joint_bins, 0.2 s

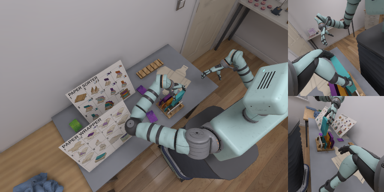R joints 6 37 10 125 125 -123 33, 310 -240 192, -31 25 -92, 63 77 0, 81, tips 12 -22 97, 18 100 97, 4 101 99. L joints 57 50 -53 114 -99 80 146, 323 50 229, -39 -4 -92, -9 100 -1, 79, tips 21 5 104, 17 -88 103, 3 -86 105. Torso joints 337. Base. Camera 66 488 1107, 38 -25 -89, -54 -84 1

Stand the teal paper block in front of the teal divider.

128 128 128 128 128 128 128 255 128 128 128 128 128 128 128 128 128 127 127 126 126 131 128 114 204 128 128 128 128 128 128 128 128 128 128 128 128 128
